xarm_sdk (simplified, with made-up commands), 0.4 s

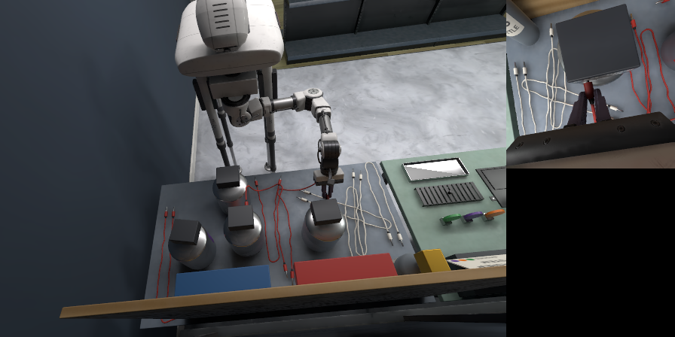R 636 342 966, 40 0 -92, 2 -100 1, 15. Base. Camera 1067 75 1910, -54 -3 -84, 8 99 -9
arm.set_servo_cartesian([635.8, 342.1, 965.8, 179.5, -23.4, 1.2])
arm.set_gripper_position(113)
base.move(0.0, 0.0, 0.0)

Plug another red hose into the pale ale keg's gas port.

arm.set_servo_cartesian([641.7, 342.0, 965.5, 179.7, -24.2, 1.3])
arm.set_gripper_position(229)
